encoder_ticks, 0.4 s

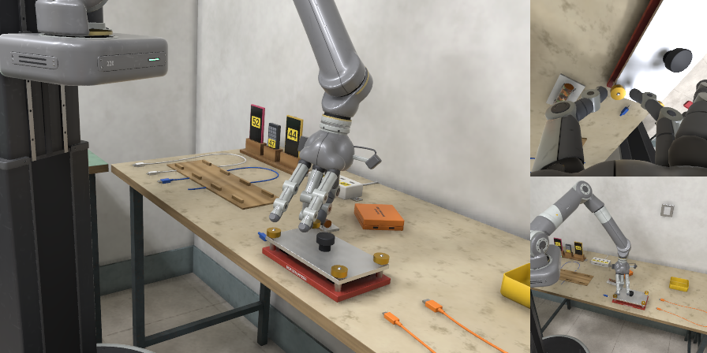R joints -53 63 -37 104 36 45 69, 514 162 64, -8 -15 -99, -3 -99 15, 37, tips 0 -31 175, 30 124 157, 0 29 178, -30 124 157. Torso joints 887. Base. Camera 874 -800 458, -42 86 -30, 89 46 5
1446,2762,1630,3235,2454,2556,2836,37,0,-31,175,30,124,157,0,29,178,-30,124,157,887,0,0,2048

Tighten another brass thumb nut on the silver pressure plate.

1448,2766,1634,3235,2460,2549,2836,35,0,-28,175,30,124,157,0,25,178,-30,124,158,887,0,0,2048
